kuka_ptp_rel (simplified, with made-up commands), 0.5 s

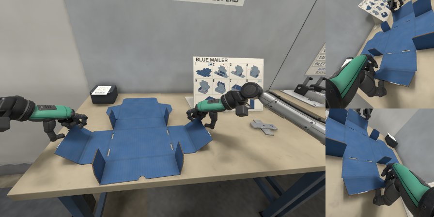R joints 75 63 -50 95 98 -63 -31, 599 -247 50, 10 9 -99, 58 80 13, 26, tips 15 19 106, 16 77 108, 6 43 74, -10 40 66, -22 39 60. L joints 95 66 -75 97 106 -54 -30, 597 229 53, 9 -10 -99, -59 80 -14, 26, tips 15 -20 106, 16 -78 107, 6 -43 74, -10 -40 66, -21 -39 59. Torso joints 127. Base. Camera 219 -16 380, 83 -16 -53, -16 -99 5

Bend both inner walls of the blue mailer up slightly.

R: PTP_REL {A1 1.67, A2 3.83, A3 3.05, A4 -1.18, A5 4.88, A6 -7.33, A7 -4.72}
R: GRIP(25.7)
R: SET_thumb({thumb_x -1.0, thumb_y -2.8, thumb_z 1.6})
L: PTP_REL {A1 1.77, A2 3.90, A3 3.25, A4 -0.88, A5 4.39, A6 -8.37, A7 -5.37}
L: GRIP(27.4)
L: SET_thumb({thumb_x -0.8, thumb_y 3.8, thumb_z 1.7})
